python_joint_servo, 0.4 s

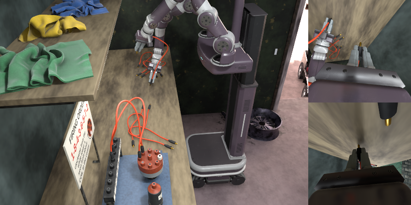R joints 11 51 49 73 -82 -44 -19, 463 -108 853, 30 65 -70, -94 8 -33, 14. L joints -21 36 -15 116 -145 -14 86, 529 -21 1145, 44 -32 -84, 90 20 40, 14. Torso joints 816. Base. Camera 457 1509 1831, 0 -81 -58, -100 4 -6
right.servo_j([0.185, 0.895, 0.860, 1.268, -1.434, -0.774, -0.325])
right.gripper.move(0.014)
left.servo_j([-0.360, 0.624, -0.267, 2.020, -2.529, -0.246, 1.507])
left.gripper.move(0.014)
torso.move(0.816)
base.move(0.000, 0.000, 0.000)

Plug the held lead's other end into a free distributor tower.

right.servo_j([0.183, 0.697, 0.883, 1.435, -1.417, -0.758, -0.290])
right.gripper.move(0.000)
left.servo_j([-0.311, 0.583, -0.251, 2.090, -2.387, -0.297, 1.423])
left.gripper.move(0.000)
